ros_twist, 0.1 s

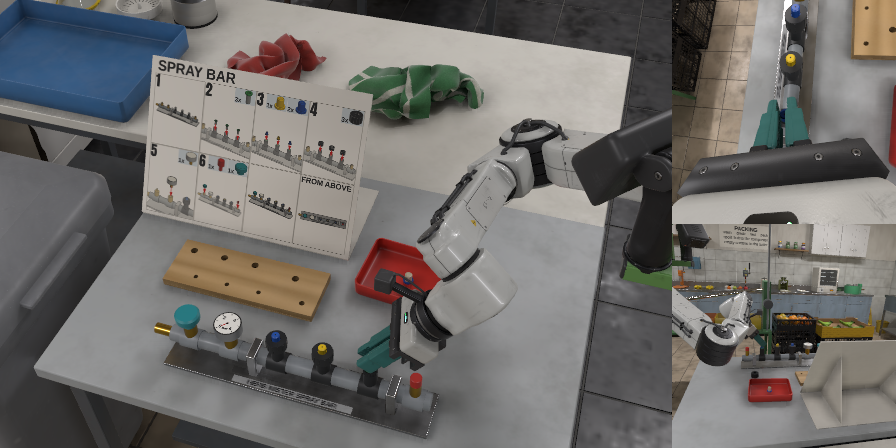R 754 172 113, 63 16 -76, 25 -97 0, 11. Base. Camera 538 836 1102, 25 -65 -71, -94 -33 -3

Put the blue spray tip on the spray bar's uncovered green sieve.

twist: {linear: {x: 0.000, y: 0.000, z: 0.000}, angular: {x: 0.00, y: 0.00, z: 0.00}}
gripper: {position: 0.045}
cmd_vel: {linear: {x: 0.000, y: 0.000}, angular: {z: 0.00}}
